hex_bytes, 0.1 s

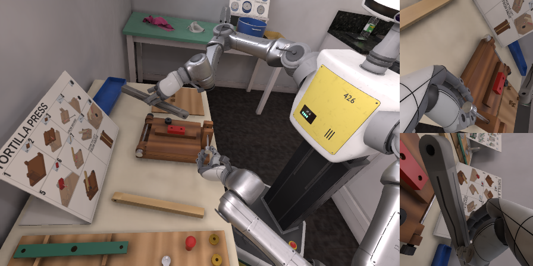R -123 492 699, -70 65 29, -40 -1 -92, 19, tips 16 33 133, 25 69 135, 7 69 134, -11 47 60. L 116 557 504, -1 9 100, 64 -77 8, 17, tips 16 -35 134, 26 -68 135, 7 -68 135, -12 -47 60. Base. Camera 663, 10 68 73, 99 -15 0

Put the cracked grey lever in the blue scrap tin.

7597CF9088D38048B6F4F800800800800800800800800800800800800800800800800800800FB9800800800800800800800800800800800800800800800
